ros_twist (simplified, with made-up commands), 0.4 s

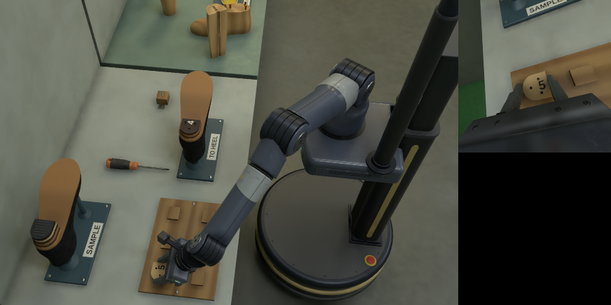R 541 544 832, 62 1 -79, 1 -100 0, 52. Base. Camera 291 1036 2067, 7 -60 -80, -99 -13 0

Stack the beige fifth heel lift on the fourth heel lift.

twist: {linear: {x: 0.000, y: -0.006, z: 0.044}, angular: {x: 0.00, y: 0.00, z: 0.00}}
gripper: {position: 0.039}
cmd_vel: {linear: {x: 0.000, y: 0.000}, angular: {z: 0.000}}
